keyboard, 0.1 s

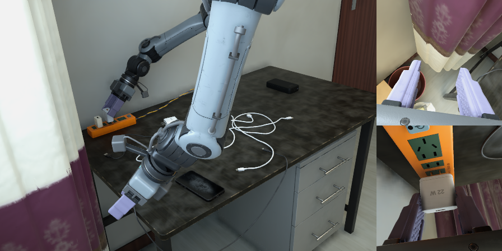R -342 553 1260, -59 70 -40, 56 0 -83, 44. L -168 474 602, -64 74 18, 28 0 96, 50. Base. Camera 1380, -3 45 89, 100 7 0

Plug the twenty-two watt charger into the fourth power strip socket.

R> d1 f4 l1 x10
